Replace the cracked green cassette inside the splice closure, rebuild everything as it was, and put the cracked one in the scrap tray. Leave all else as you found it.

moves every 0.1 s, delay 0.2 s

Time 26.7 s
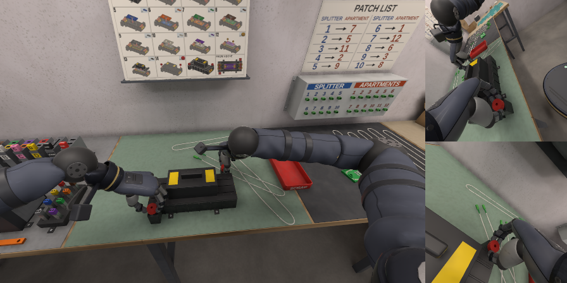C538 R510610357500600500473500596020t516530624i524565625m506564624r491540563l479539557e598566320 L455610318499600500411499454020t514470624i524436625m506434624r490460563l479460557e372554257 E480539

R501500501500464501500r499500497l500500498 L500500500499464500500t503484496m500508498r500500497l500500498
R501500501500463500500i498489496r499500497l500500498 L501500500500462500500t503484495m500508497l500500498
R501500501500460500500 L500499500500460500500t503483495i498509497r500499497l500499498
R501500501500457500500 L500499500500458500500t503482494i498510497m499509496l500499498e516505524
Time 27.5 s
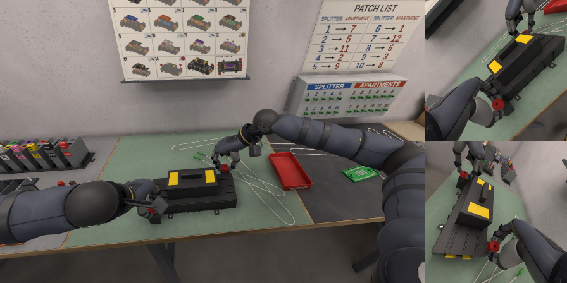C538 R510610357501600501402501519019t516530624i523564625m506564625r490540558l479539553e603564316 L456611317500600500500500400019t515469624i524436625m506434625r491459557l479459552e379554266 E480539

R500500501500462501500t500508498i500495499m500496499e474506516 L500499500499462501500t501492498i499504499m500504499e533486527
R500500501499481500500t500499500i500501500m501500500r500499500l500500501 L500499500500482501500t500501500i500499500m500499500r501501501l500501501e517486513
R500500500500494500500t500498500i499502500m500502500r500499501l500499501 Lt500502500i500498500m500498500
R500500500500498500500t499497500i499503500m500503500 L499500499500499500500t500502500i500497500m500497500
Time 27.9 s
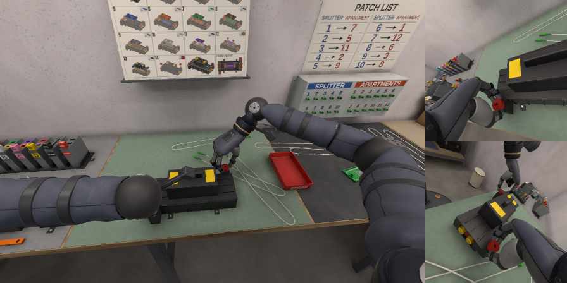C539 R510610357500600500412500453020t516529624i524565625m506564625r490541557l478541551e592568324 L456610317500600500564500423020t515470624i525436625m506434625r490458556l478458551e394551281 E480539

Rt499496500i500503500m500504500 Lt500503500i500497500m500497500
Ri500503500 L500500500i500497500m500498500
R500500500500501500500r500500502l501500502 L500500500500501500500
R500499500500516499500i500501500m500501500r500500504l500500503 L500500500500516500500t500502500r500501502l500500502
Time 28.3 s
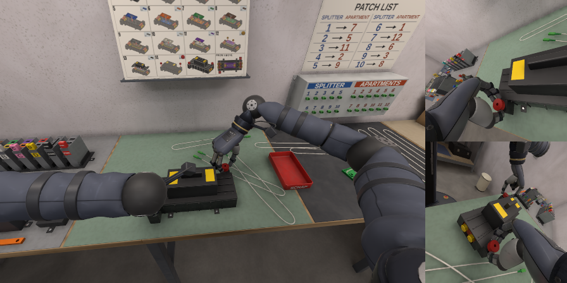C538 R510609357500600500413500450026t515526624i523568625m506568625r490540558l478540552e591567324 L456609317500600500565500424026t515472624i525433625m506431625r491459557l478459552e394550282 E480539

R500499500500537499500t500499500m500501500r500499504l501499503 L500500499500537500500t500502500i499499500r499499504l501502503e472491476
R500499498500547500500r500501504l500500502 L499499498500547500500t501502500r499499505l501501505
R500499497501546501500r500501503l500500502 L499499498500547500500m500499500r500501504l500500503
R500500499501544501500r500501503l500500502 L499500499500545499500r500502503l500500503e471496464
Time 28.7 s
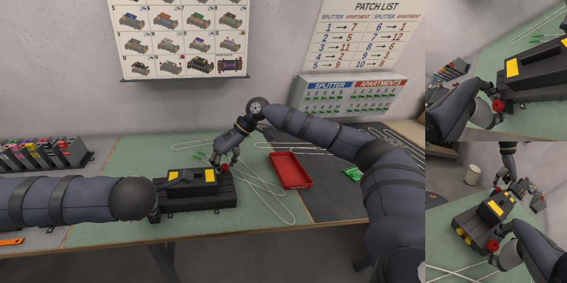C539 R510610357501600500403501475031t515524624i523570625m507570625r490540561l478540555e596567321 L456610317500600500543500410029t514475624i525431625m506430625r491460559l478460554e389549276 E480539

R499500500500543501500 L499500501500543499500t500501500r500501503
R499500500499543501500r500500502l501500502 L499500501500542499500l500500502e485487475
R499499500500540500500e498513500 L499499500500540499500
R500499500500536500500e492521503 L500499500500536499500l501500501
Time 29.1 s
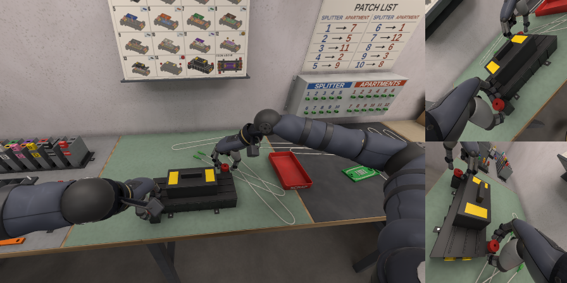C538 R510610357500600501409500542031t515524624i523570625m507570625r490541565l478539558e605564315 L456610317499600499476499403031t515476624i524430625m506429625r490461564l478461558e376546262 E480539

R500501500500534500500l500500501 L500500501500533499500r500500501
R500500501500533500500 L499500501500533500500
R499500500500533500500 L499499501501533500500e499518502
R499500500500533500500 L502499500500534499500e500534506
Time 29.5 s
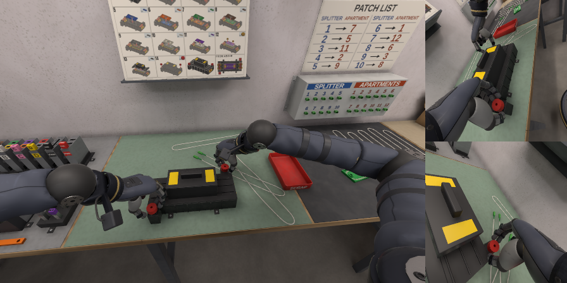C538 R510610357500600500445500584031t515524624i523570625m507570625r490541566l479539559e602570316 L456610317500600499428499430032t515476624i524430625m506429625r490460566l479461559e374542258 E480539

R500500500500537500500t500504500i500495500m500495500 L504500499500538500500t500496500i500499500m501498500e506543512
R501501500499545500500 L503500500500546501500m500499500e514538521
R500501500499541499500i500495500m500495500e461506519 L500501500500542500500
R499501500500523499500t500503500i500496500m500496500 L499501500500524500500t500497500
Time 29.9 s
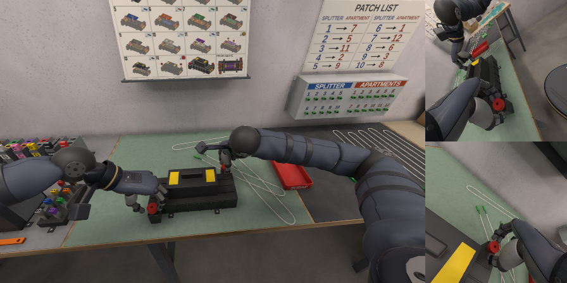C538 R510610357499600501494499600030t515524624i523569625m507569625r490541566l479539559e592574323 L455610318500600500403500475031t515476624i524430625m506430625r490460566l479461559e374554260 E480539

R500500500500499499500t500499500i500499500m500499500e501493502 L500500500500499500500t500499500i500501500
R501500499500473499500t501506499i500497499m500497499r500500499l500500499e527488491 L501499499500472501500t500494499i499504500m500503500r500499498l500500499
R501499499500458500500t502513497i499494498m499495498r500500497l500500497 L500500498500457501500t501487497i499507499m500506499r500500497l500500497
R501500499499457500500t501518495i499491497m499493497l501500497 L500499498501457500500t501483495i499509498m500509497r500500497
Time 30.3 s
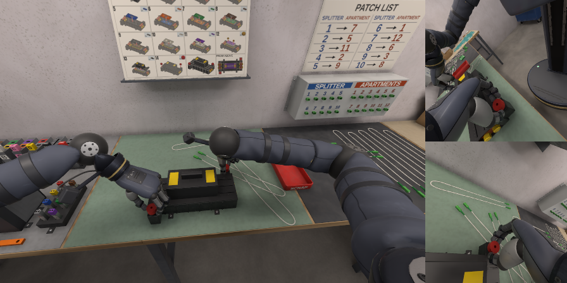C539 R510610357500600500528500596023t514526624i524564626m507564626r490541566l479539559e583575327 L456610318501600500400501509028t515472624i524429625m506430625r490460566l479461559e379560265 E480539

R500500499500459500500r500500497 L501499499501461499500r500500497e491484486
R500499499500461501500t500517495i499489497m500492497r500500497l501501498 L501499499500463499500t503485495i499508498m500508497r500500497l501499498
R501499500500462501500t501516495l500500498 L501499499500463500500m500507498r500500497l501499498e498498497
R501499500500463501500r500500497l500500498 L502499500500463500500r500500497l501499498
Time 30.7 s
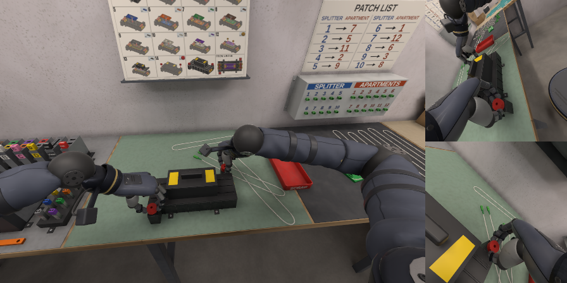C538 R510610357501600500461500592019t515530624i524564625m506563625r490541563l479539556e601569318 L455610317500600500417500444020t513468623i523433625m506434624r490460562l479461556e372553256 E480539

R501499500500462500500r500500497l500500498 L501499500500462500500t504485496r500500497l500500498
R501500500500460500500 L501499500500459500500
R501500500500458501500r500501497l500501498 L501499500500457501500r500499498l500500498
R501500500499456501500 L501499500500457501500e522504531
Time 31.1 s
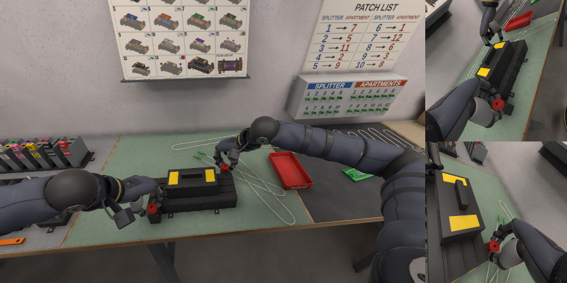C538 R510610357501600500422500562019t515530624i524564625m506563625r491540560l479540554e605567315 L456610317500600499454500411020t514468623i523433625m507434624r490460559l479460554e373554258 E480539

R501500500499456500500 L501499500500456501500
R501500500500453500500i498488497r499501499l500501499 L501499501500453501500r499499499l500499499e534506538
R501500500500450500500t501514496i498489497 L501499501500450501500t503486496e539497539
R501499500500462500500t500506499i499495499m500497499 L501499500500462501500t501494498i500503499m500503499e532487529
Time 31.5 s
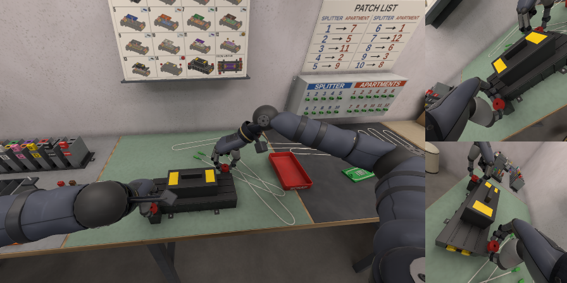C538 R510610357500600500400500503019t515530624i524565626m506563625r491541557l479541552e601568317 L456610317501600500517499401020t514468624i523433625m507434625r491459558l479460552e382557270 E480539

R501500500500482500500t500499500i500501500m500501500r501499500l500499501 L500499500500482501500t500500499i500499500m500499500r501501501l500501501e516486514
R501500500500510500500t500498500i500502500m500502500 L500499500500510501500t500501500i500498500m500498500e496483496
R501500500500536499500t500497500i500503500m500503500 L500499500499536501500t501502500i500496500m500497500
R501499499500548499500t500496500i500504500m500503500 L499499499499547500500t501502500m500497500
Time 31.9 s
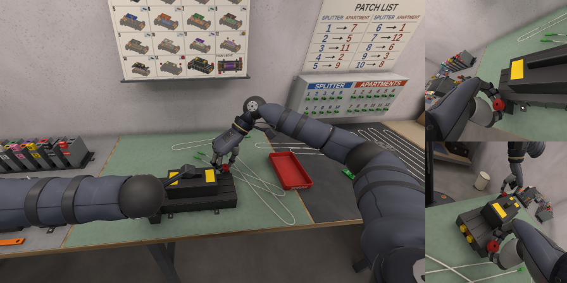C539 R510610357499600501412500452020t515529624i524565626m506564625r490542557l478541552e591570324 L456610317501600500564500423022t514470624i524433625m507434625r490459557l478459552e393554281 E480539

R500499499500548501500t500497500m500502500 L498500499500548500500i500499500
R499500499500546501500 L498500499500546500500i500502500m500500499
R499500499500544501500 L499500500500544500500i500502500m500501500e476496468
R499499499500542501500m500502499r499499502l500500502e505504495 L499500500500543499500t500503500i500501500m500500501r499501502l500500502
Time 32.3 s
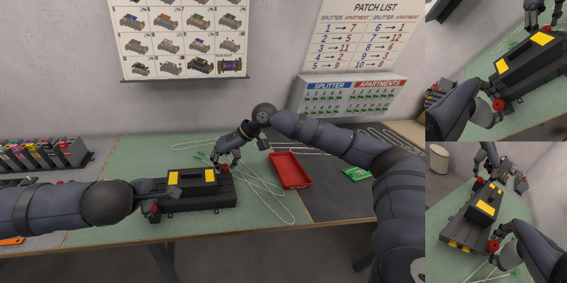C538 R511610357501600500402501520029t515525624i525570626m506568626r491541557l478540552e604567316 L456610317500600500499500400028t515472624i524430625m507430625r491460558l478460553e378550265 E480539

R500499500500540501500t500499501m500502500r499499506e495516500 L499500500500540499500t500504501i500499501m500499501
R499500500500538500500i499500499r499500505l501499505 L499500500500537499500r499499505l501501505
R499500500500536500500r500500504 L499500501500535500500i500499500r500500504
R499500501500535500500t501499500r500500502l500500503 L499500502500535500500l501501504
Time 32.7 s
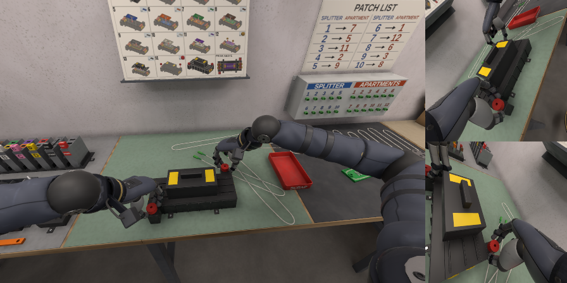C538 R510610357500600500432500573031t514524624i525570626m506570625r490540560l478540554e603571315 L456610317499600500441499419030t515475624i524431625m507430625r490460560l478460554e373547257 E480539

R500500500500535500500r500500502l500500502 L500500501500535499500r500500502l500500502e502515505
R500500500500536500500t500505500i500498501m500496500r500500503l500500502e472507517 L503500500500537499500t501495500i500503500m500502500r500500503l500500502e505531510
R500500500499542499500t500506500i500496501m500495500l501499502 L503500500500543501500t501494500i500499500m500499500e512540518
R500500500499547499500i500496500m500495500e456507522 L501500500500547501500t500494500i500499500
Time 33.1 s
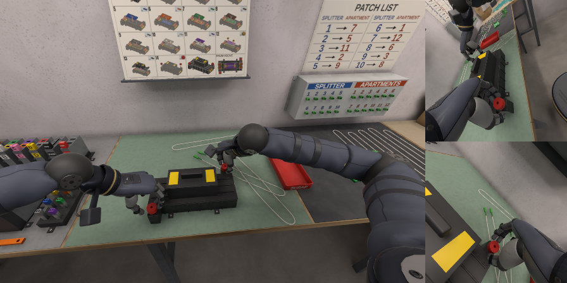C538 R510609357499600500472500596032t515523625i524570625m506570625r490540563l478540558e597574319 L455609318500600500412500453031t514476625i524429625m506432625r490460564l479461559e373550258 E480539

R499501500500533499500i500496500e467500516 L499501500500534499500t500498499i500501500m500501500
Rt501506499i500496499m500498499l500500499 Lt500493498i500505499m500504499r500499499l500500499
R501500499500484499500t502513496i499494498m500495497r500500498l500500498 L501500499500484501500t501487496i499508499m500507498r500500497l500500497
R501500499499461500500t503520493i499492497m500492496r500500497l501500497 L501500499500461501500t501486496i499507499m500507498l501500497
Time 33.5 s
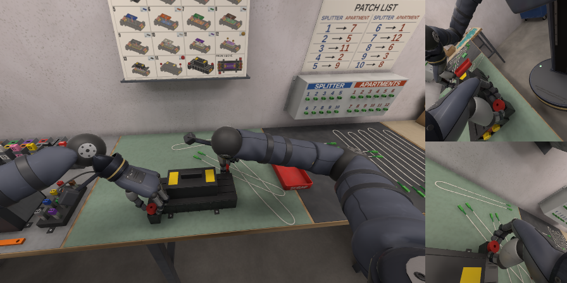C539 R510610356499600501530500595023t514528625i524566626m506565626r490540566l479539560e582577327 L456610318501600500401501511026t515472625i524430625m506432625r490460566l479461560e379561265 E480539

R501500499499455500500t502519494m500493497 L501499498500455500500t502485496i499506499r500500497
R501499500500457500500t500518495i499491498m500493498r500500497l501501497 L501499498500458500500t503484495i499506498m500506498r500500497l501499497e488485482
R501499500500460500500t500516495r500500497 L501499499500460500500r500500497e492480489
R501500500500462501500l500500498 L501500499500462500500t504483495i499508498m500508498r500500497
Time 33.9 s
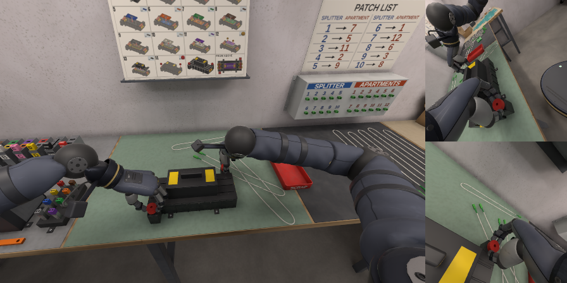C538 R510610357500600500488500599019t516531624i524565625m506564624r490540563l479539557e593573322 L455610318500600500405500468020t514469624i523434625m506435625r490460563l479461557e374559259 E480539

R501500500500463501500t500517494i498490497r500500497l500500498 L501500499500463500500r500500497l500500498
R500500501500462501500 L501500499500462501500
R500500501500459500500t499516495m500492497r500501497l500501498 L501500499500459501500t504483495r500499497l500500498
R501500501500456500500 L501500500501457500500
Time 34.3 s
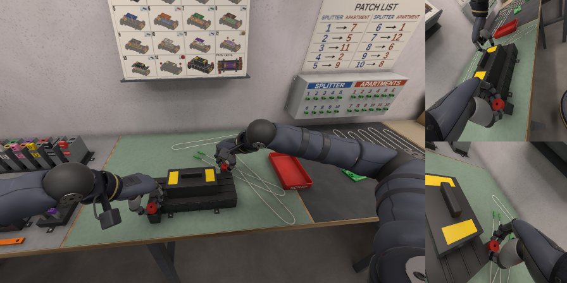C538 R510609357500600500435500576019t516531624i524565625m506564625r490540560l479539555e603569315 L455609317500600499438500421019t514469624i524434625m506435625r491460560l479460554e372553256 E480539

R501500501499455500500 L501500500501455500500e523504531
R501500501499455500500r499501499l500501498 L501500500500454501500t504484495i499509498m499508497r499499499l500499499
R501500501500452501500 L502500501499452501500e535504540
R501500501500449500500i499491497 L501500501499449501500e539498540
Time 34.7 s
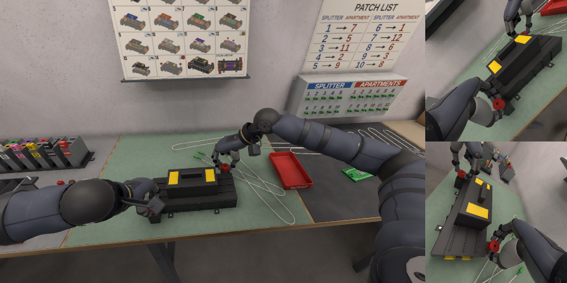C538 R510610357501600500402501522019t515530624i524565625m507564625r490541558l479540553e603569316 L456610317501600500497500400019t515468624i524434625m506435625r491459557l479460552e378556265 E480539

R500500501500460500500t500508498i499496499m500496499l500500501 L501500501500460501500t502492498i499504499m500504499e534489531
R500500501499480500500t500499500i499500500m500499500r501500500 L501500500500480502500t499500500i500499500m501500500r501500500l500501500e519488517
Rt500498500i500502500m500502500 L500499500t500501500i500498500m501498500
R501500500500498499500t499497500i500502500m500503500 Lt501502500i500497500m500497500
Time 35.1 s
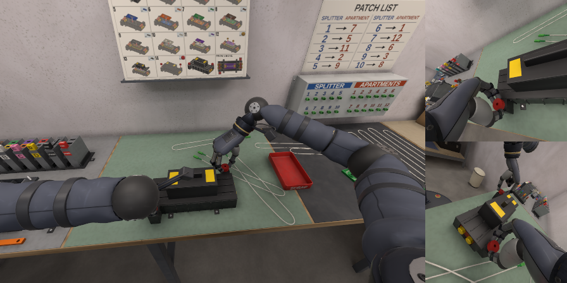C538 R510610357499600501410500456019t515530624i524565625m507564625r490541557l478541551e592571323 L456610317501600500561499421019t514469624i524434625m505435625r490459557l478459552e392555280 E480539

Rt499496500i500503500m500504500 L500500500500499500500t501503500i500496500m500496500
Ri500503500 Lt501503500
R500500499m500503500 L500500500i500499500
R500500499500501500500t500499500i500501500 Lt500503500i500501500r499501502l500500503
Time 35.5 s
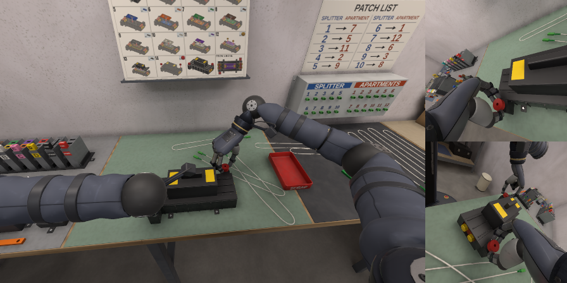C538 R510610357500600500413500450026t515527624i524569626m506568625r491541557l478541552e590572324 L456610317500600500565500424026t514472624i524431625m506432625r491459557l478460552e394554281 E480539

R500500500500514500500t500499500m500500499r500499502l500499501 L499500500500514500500t500503500r499501506l501501503e491492492
R500500500500535500500m500499500r500498503l501499504 L499500500500536500500l500499504
R500499498500547500500t500498500m500500501r499499506l500500503 L499499498500547500500l501501505
R500498497500548500500m500500501r499500504l500499503 L499499497500548500500r500500502
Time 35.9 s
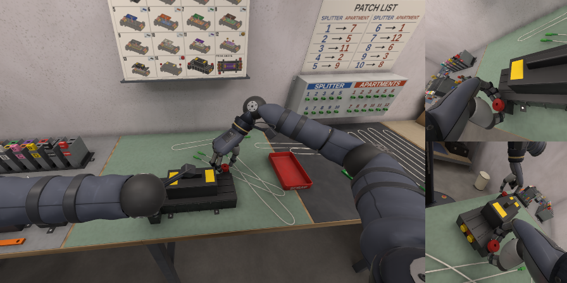C539 R510610357500600500409500458030t515525624i524571626m507570625r491541557l478541552e592572323 L456610317500600500559500419030t515475624i524430625m506430625r490460559l478460554e392553280 E480539

R499499499500546501500r500500503l500500502 L499499499500547500500r500500502e471494464
R499501500500545501500r500500502 L499500501500546500500r500500502l500500502
R500500500500544500500r500500502l500500502 L500500501500544499500r500500502e482488473
R500499500500541500500r500500502 L500500500500540499500r500500502
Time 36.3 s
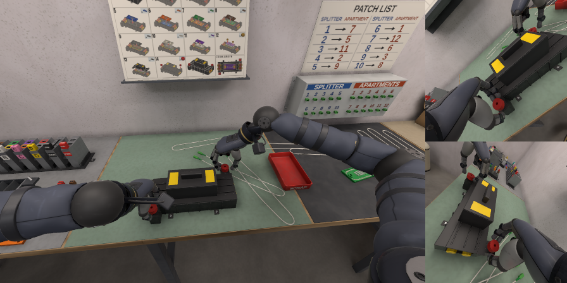C538 R510610357500600500404500527032t514523624i524571626m507570626r490540563l478540556e604569316 L456610317499600499492499400031t515476624i524430625m506430625r490460564l479461558e378550266 E480539

R499499500500537501500r500500502 L499499500500536499500
R499500500500535500500l501500501 L499500501500535499500
R500500500500534500500l501499501 L499499502501534499500
R500500500500534500500 L500499502501534499500e501517504
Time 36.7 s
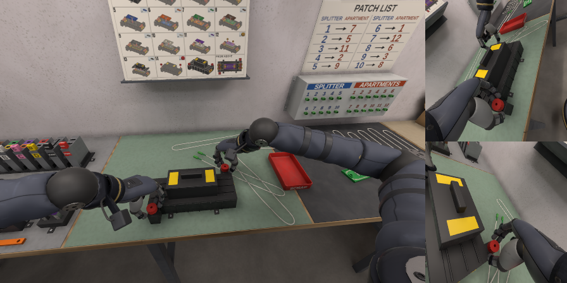C538 R510610357500600500442500581032t514523624i524571626m507570626r490540565l478540558e602570317 L455610317499600499432499427031t515476624i524430625m506430625r490460566l479461560e373546257 E480539

R500500500500535500500t501501500i500498500m500497500 L502499499500535500500t500499500i500502500m501501500e504531510
R500500500500540500500t501505500i500494500m500494500 L504500498500541501500t500495500i500501500m501504500e510541516
R500501500499546500500 L502501500500548501500m501500500e518533525
R499500501499537499500t500504500i500494500m500495500e466504517 L500501501500538500500t500496500m500499500
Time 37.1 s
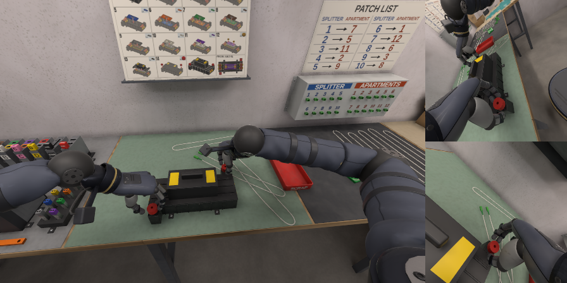C538 R510610357499600500483500599032t515523624i524570626m507569626r490540566l479539559e595573321 L455610318500600500407500464030t515476624i524430625m506432625r490460566l479461560e374553259 E480539

R499500500500517499500t500504500i500499499m500499499e483494509 L499500500500518499500t500499500i500501500m500501500
R500500499500490499500t500501500i500499500m500498499 L500499499500490500500t501493498i499505499m499505499r500500499l500500499
R501500498500464499500t502508498i499496499m500496498r500501499l500500499 L501500498500464501500t501486496i499508498m499509497r500500497l501500497
R501500499500454500500t502515496i499492498m499492497r500500497l500500497 L500499498500454501500t502483495i499509498m500509497
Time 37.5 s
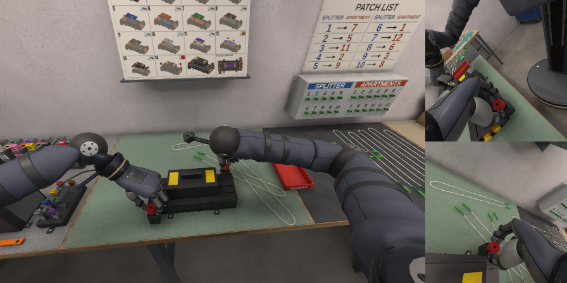C539 R510610357500600501530500595023t514527624i524565625m507565626r490540566l479539559e584574326 L456610318501600500401501511025t515472624i524431625m506433625r490460566l479461560e378561264 E480539

R501499499500457500500t501518494i499490497m499490496l501500497 L500499498500456500500r500500497
R501499499500460500500t500516495r500500497 L501499499500460499500t503484495m500509497r500500497l501500497
R501499500500460501500t499516495i498490497m500490497r500500497l501501498 L501499498501461500500
R501499500500460501500r500500497l501501498 L501499498501460500500i499507498r500500497
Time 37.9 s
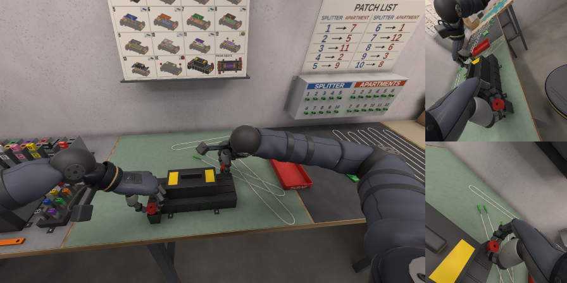C538 R510610357500600500475500597019t517530624i524564625m506564625r490540564l479539557e596571320 L455610318499600500410499457020t514469624i524435625m506435625r490460563l479461557e373557258 E480539

R501499500500460500500r500500497l500500498 L501500499500459500500r500500497l500500498
R501500500500458500500t498516495r500500497l500500498 L501499499500458500500
R501500500499456501500 L501499499501456500500
R501500500499455501500 L501499500501455500500r500499498l500499498
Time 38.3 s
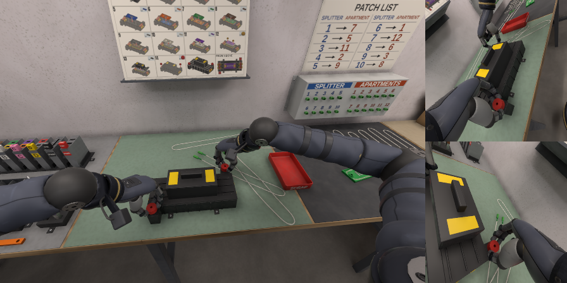C538 R510610357501600500425500566019t517530624i524564625m506564626r490540560l479540554e604568315 L455610317500600499450499414019t514469624i524434625m506435625r490460560l479461554e373556257 E480539

R501500500500454500500r500501498l500501498 L502499500500454501500
R501500501500452500500 L501499500500452501500
R501500501499449500500t499515495m500491496 L502500500500449500500t503486496e540494540
R501499500499460500500t499507498i499495499m500495498l500500501 L501499500500460501500t501493498i499504499m500504498e532480531
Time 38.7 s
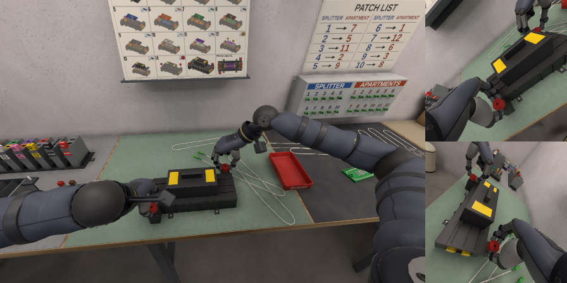C538 R510610357500600501400500505019t516530624i524564625m506564626r491540558l479540553e601569317 L456610317500600500514499401019t515469624i524434625m506435625r490460557l479460552e381559269 E480539

R501499500500480500500t500499500i500501500m500500501r500499501 L501499500500480501500t499500500i500499500m500499500e519483516
R501499500500507500500t500498500i500502500m500502500 L500499500500507501500t500501500i500498500m500498500e498480498
R501500500500534500500t500497500i500503500m500503500 L500499500500534500500t500502500i500497500m500497500
R501500499500547500500t500496500i500503500m500503499 L500499499500547500500t500503500i500496500m500496500
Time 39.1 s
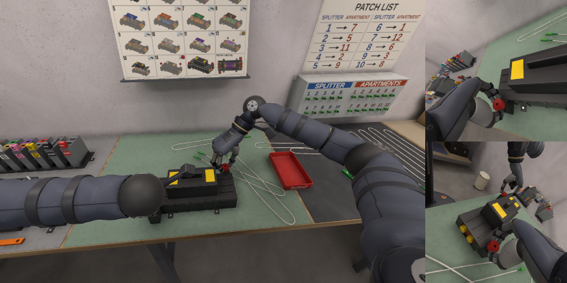C539 R510610357500600500411500454021t516529624i524565626m506565626r491540558l478540552e592571323 L456610317500600500563500422022t514471624i524433625m506434625r490459557l479460552e392553280 E480539

R500499500500548500500i500503499m500505499r500500502l500500502 L499499499500549500500i500497500m500497500
R500500500500546501500t499497500i500503499r500500503 L499500499500547500500t500502500i500499500
R499500499500544501500i500502500m500502500r500499503l501498503 L499500500500544499500t500502500m500499500r500500502l500501502
R499499498500543501500r499501505l501498503 L499500500500543499500r500499505l500501505
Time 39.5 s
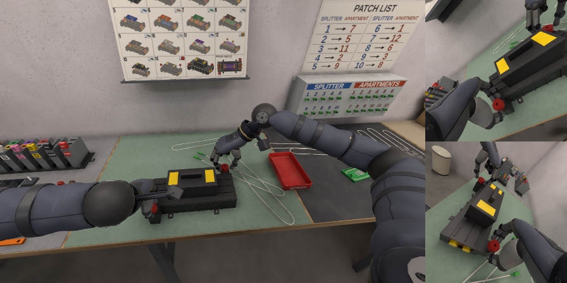C538 R510610357501600500400501510028t516525624i524569625m506569626r491540558l478540553e602569317 L456610318500600499510499400028t514473624i524430625m506431625r490459557l479460552e381551269 E480539

R499499500500540500500l501498503e496512501 L499500500500540499500t501502500r500501506
R500500501500537500500m501499500r500501503l500500502 L499500500500537499500r500501503
R500501501500536500500r500500502l500500502 L500500501500536499500r499500502l500500502
R499500500500536500500 L500499502501535499500r500500502
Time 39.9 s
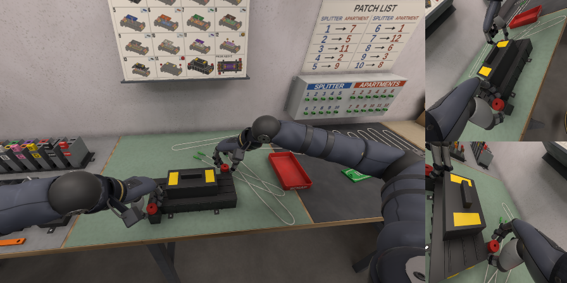C538 R510610357500600500426500567032t515524624i524571625m506571625r490540564l479538557e604570315 L456610317499600499448499415030t515475624i524430625m506430625r491459561l478461556e373550258 E480539

R499500499500536500500 L500499501501535500500t500501500r500500502l500500502
R500500500500536500500t500501501i500497500m500497500l500501501 L502500499500537500500t500499500i500501500m501501500r500500503l501500502e506524511
R501500500499541500500t500504500i500495500m500495500e464509520 L503500500500543500500t500496500i500499500m501499500e513539516
R500501501499547500500t500504500i500495500m500495500e456504522 L501500500500548500500m500499500
